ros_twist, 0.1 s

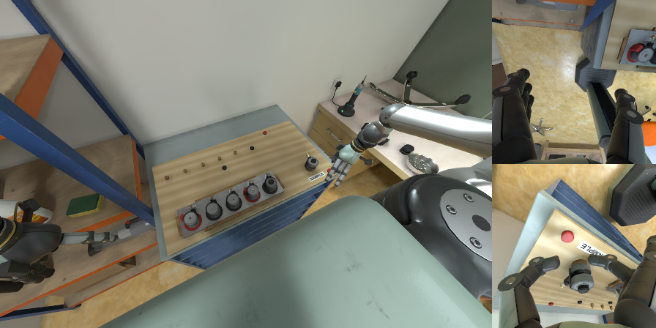R 342 -593 912, 14 21 -97, -66 75 6, 38, tips 0 -29 129, 23 103 129, 0 27 131, -23 103 129. L 348 312 1106, 0 0 -100, 0 -100 0, 126, tips 0 76 145, 23 -74 147, 0 -74 147, -23 -74 147. Base. Camera 119 -33 1550, 53 -25 -81, -43 -90 0

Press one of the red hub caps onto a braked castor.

right_twist: {linear: {x: -0.007, y: -0.023, z: -0.019}, angular: {x: 0.00, y: 0.00, z: 0.00}}
right_gripper: {position: 0.038}
right_thumb: {thumb_x: 0.000, thumb_y: 0.000, thumb_z: 0.000}
right_index: {index_x: 0.000, index_y: 0.000, index_z: 0.000}
right_middle: {middle_x: 0.000, middle_y: 0.000, middle_z: 0.000}
right_ring: {ring_x: 0.000, ring_y: 0.000, ring_z: 0.000}
left_twist: {linear: {x: 0.000, y: 0.000, z: 0.000}, angular: {x: 0.00, y: 0.00, z: 0.00}}
left_gripper: {position: 0.126}
left_thumb: {thumb_x: 0.000, thumb_y: 0.000, thumb_z: 0.000}
left_index: {index_x: 0.000, index_y: 0.000, index_z: 0.000}
left_middle: {middle_x: 0.000, middle_y: 0.000, middle_z: 0.000}
left_ring: {ring_x: 0.000, ring_y: 0.000, ring_z: 0.000}
cmd_vel: {linear: {x: 0.000, y: 0.000}, angular: {z: 0.00}}
